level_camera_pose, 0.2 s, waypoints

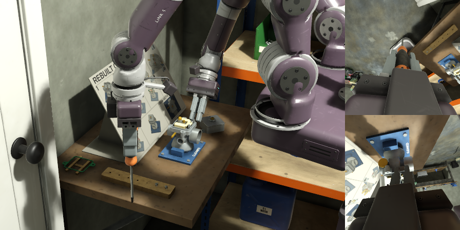R 95 746 1349, -23 78 -58, 92 -1 -38, 11. L -77 572 898, 1 100 0, -8 0 100, 32. Base. Camera 852, 1 48 88, 100 -3 0
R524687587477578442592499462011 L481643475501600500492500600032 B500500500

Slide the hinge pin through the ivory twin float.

R524686588478580444592499462011 L481643474501600500493500600023
